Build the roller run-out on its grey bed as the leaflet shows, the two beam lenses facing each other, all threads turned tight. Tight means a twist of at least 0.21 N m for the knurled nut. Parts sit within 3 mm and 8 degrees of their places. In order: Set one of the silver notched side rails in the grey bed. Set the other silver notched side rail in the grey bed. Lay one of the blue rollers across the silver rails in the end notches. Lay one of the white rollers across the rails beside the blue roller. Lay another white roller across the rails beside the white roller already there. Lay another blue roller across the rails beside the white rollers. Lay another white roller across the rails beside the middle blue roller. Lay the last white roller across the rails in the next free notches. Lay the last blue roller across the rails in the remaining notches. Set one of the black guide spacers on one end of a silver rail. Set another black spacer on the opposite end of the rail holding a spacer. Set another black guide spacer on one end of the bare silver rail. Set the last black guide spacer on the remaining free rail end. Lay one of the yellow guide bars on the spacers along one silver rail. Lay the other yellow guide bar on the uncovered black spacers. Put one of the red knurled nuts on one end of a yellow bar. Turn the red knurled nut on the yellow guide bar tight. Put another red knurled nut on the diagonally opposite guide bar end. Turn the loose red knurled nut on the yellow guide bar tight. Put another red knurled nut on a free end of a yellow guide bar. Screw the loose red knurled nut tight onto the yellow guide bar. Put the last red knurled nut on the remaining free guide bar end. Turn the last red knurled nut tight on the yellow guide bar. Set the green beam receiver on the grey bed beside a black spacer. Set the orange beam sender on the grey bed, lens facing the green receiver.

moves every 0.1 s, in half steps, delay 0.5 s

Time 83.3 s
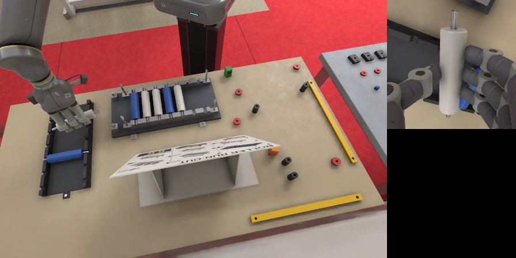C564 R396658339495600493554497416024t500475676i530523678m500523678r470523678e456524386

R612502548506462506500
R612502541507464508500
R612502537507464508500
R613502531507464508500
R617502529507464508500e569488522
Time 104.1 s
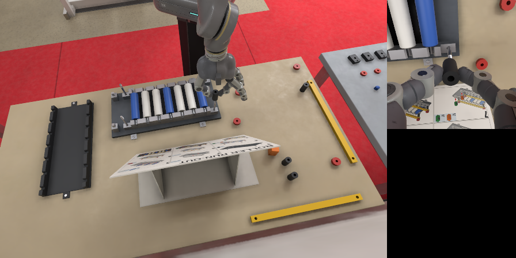C564 R516652357506600500600494508015t500478675i530595676m500517678r470594676e497500409

R500506500
hold
hold
R498502501
R500522500
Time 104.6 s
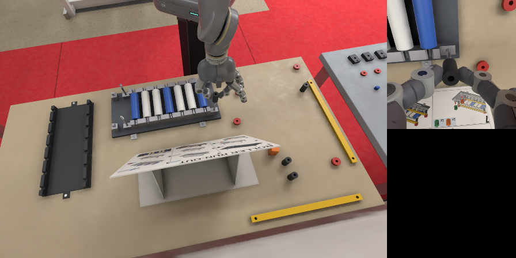C564 R516655357506600500600494508015t500478675i530595676m500517678r470594676e498501406

R500544500
R500554500
R500552500
R500544500
R500536500
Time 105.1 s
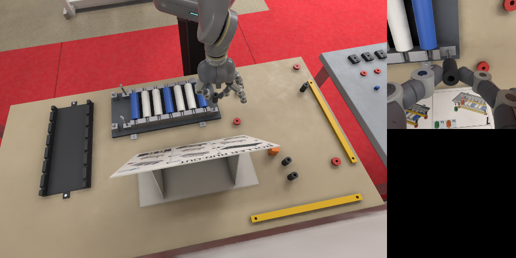C564 R516657357506600500600494508015t500478675i530595676m500517678r470594676e498502405

R500520500
hold
Rm500483493
hold
Rt500508498m500486495
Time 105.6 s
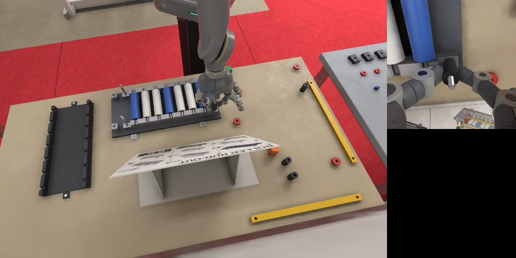C564 R517670357506600501600494508015t500478675i530595676m500517678r470594676e499510394

R500502500t500503499m500495498
Rt500499500m500501500
Rt500498500m500502500
Rt500496500m500503500
R500498500t500495500m500504500
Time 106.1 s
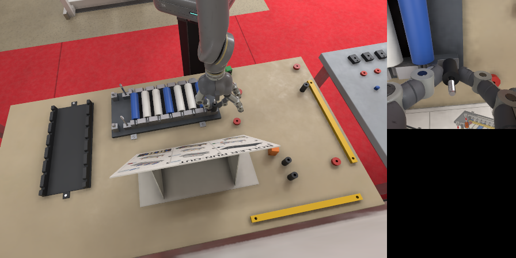C564 R517671357506600500600494508015t500478675i530595676m500517678r470594677e500511392

R500490500t500488501i500514493m500511500r500515492
R500466500i500517491m500509500r500517491
R502438499500502500500t500495501i500517490r500517490
R518422494500506500500t500499500i500516489r500516489
R540420488502510499500t500501500i500513490r500514490
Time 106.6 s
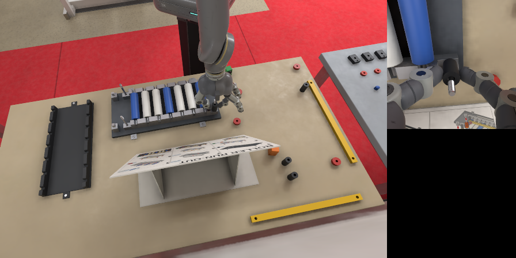C564 R517672357506600500600494508020t500477675i530595676m500520678r470594677e500511392

R572436477502512499500i500509493r500510492e532482539
R596458467500514500500
R609482457501514502500i500502498r500502498
R610496450501514502500i500501499
R605506441500512500500r500503497
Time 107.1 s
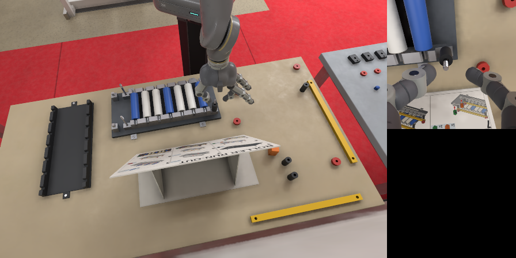C564 R519657356506600500600494505039t500467676i530618663m500530678r470617663e499504402

R597512432499512498500
R589514423499514498500
R581516413499514498500
R573518407499514498500e549568453
R565520402498514497500e546576452
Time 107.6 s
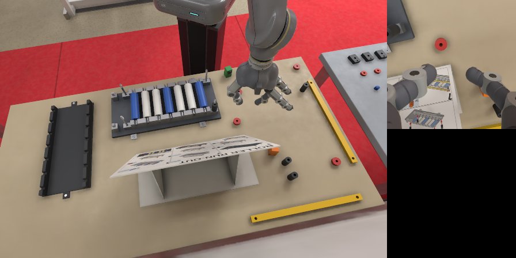C564 R547650345505600500599495491038t500468676i530624657m500530678r470622659e511505404

R556528402498512497500
R547540410497512499500
R531550433497510499500
R516552463496508498500
R503532485
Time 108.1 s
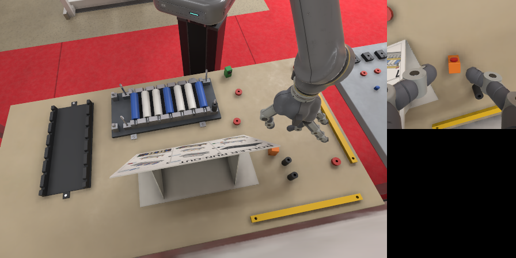C564 R570654322505600500597495478038t500468676i530625657m500530678r470622659e526522391

R497510495
R499498498499500498500
hold
hold
R498516501500512500500
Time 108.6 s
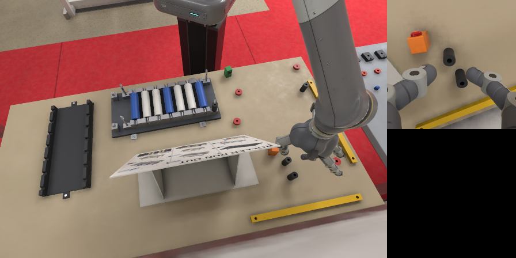C564 R580666304505600499595495469038t500468676i530625657m500530678r470622659e535544380

R496534500500524500500
R497546499500518500500
R497548499500508500500
R498542501
R498534501
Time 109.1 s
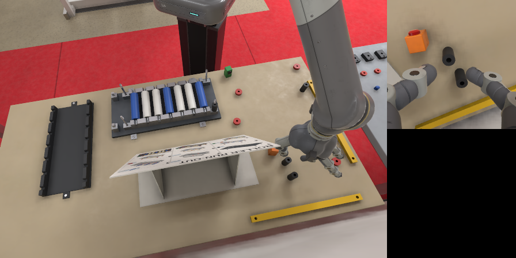C564 R579666304506600498594494467038t500468676i530625657m500530678r470622659e535545379

R500518500
hold
hold
hold
R500500500
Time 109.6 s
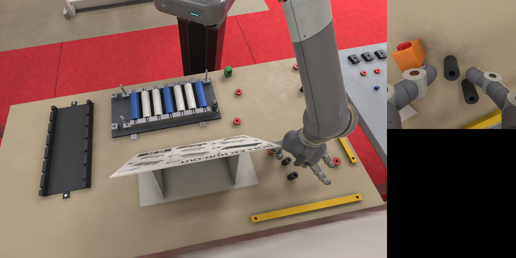C564 R579678304505600498590494457038t500468676i530625657m500530678r470622659e537551377

Rt500508500m500491500r500502498
Rt500512500m500488500
Rt500512500m500488500
Rt500506498i500498502m500491497r500502498
Rt500513495i500494505m500480491r500499501
Rt500516493i500493506m500474488r500495504
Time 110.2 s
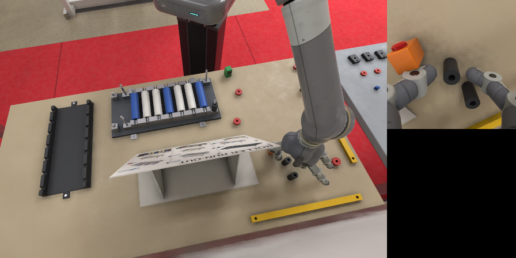C564 R579680304505600497590494457035t500470676i530625657m500528678r470622659e537553376

R497482502i500492506m500477490r500492506
R492450507t500516494i500492506m500477490r500492506
R475426521i500492506r500492506
R451420543i500492505r500492505
R429432557i500492505r500495503
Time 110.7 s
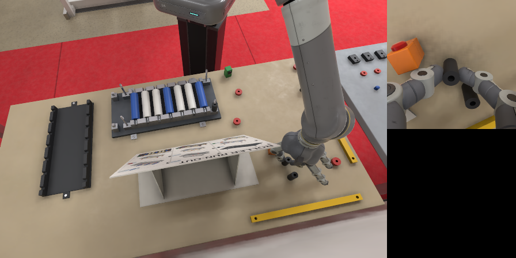C564 R579680304505600497590494457015t500479675i530621660m500517677r470620661e537553376

R418448569i500492505e458406548
R411464573t500515494i500492505r500496502
R406474573i500493504r500495503
R401480572
R397484569r500496502
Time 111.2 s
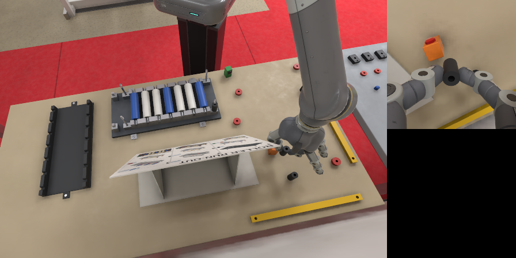C564 R569662312506600497590493457015t500479675i530608670m500517677r470606671e530532384

R396486563
R393486558i500498501m500478490r500498501
R390486553r500497501
R386486546e449468532
R385486537
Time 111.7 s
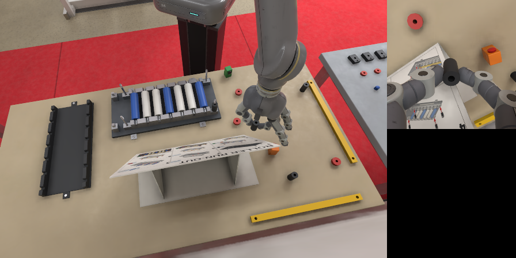C564 R546655330506600496590493457015t500479675i530599675m500517677r470602673e518515394

R383486529i500499500r500497501
R380486521
R378486513
R377486504i500498501
R378488497
